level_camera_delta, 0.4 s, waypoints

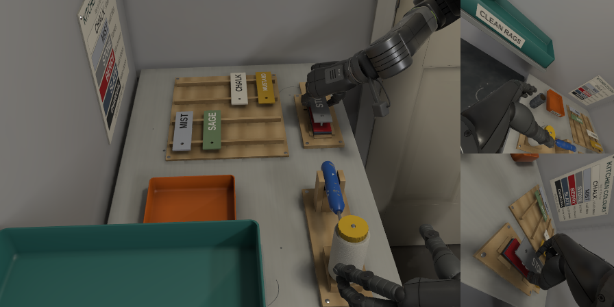R 182 670 941, -2 84 54, -100 -1 -1, 21, tips 15 22 124, 15 71 125, 7 44 63, -10 42 56, -22 42 51. L 171 488 372, -30 33 89, 91 -19 38, 96, tips 15 12 123, 21 -106 124, 4 -106 125, -13 -107 122, -28 -104 102. Base. Camera 721, -2 66 75, 100 3 0

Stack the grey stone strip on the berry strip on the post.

R501505501500500500485t501518496i502483496m500500500r500500500l500500500 L500500500500500500500 B500500500
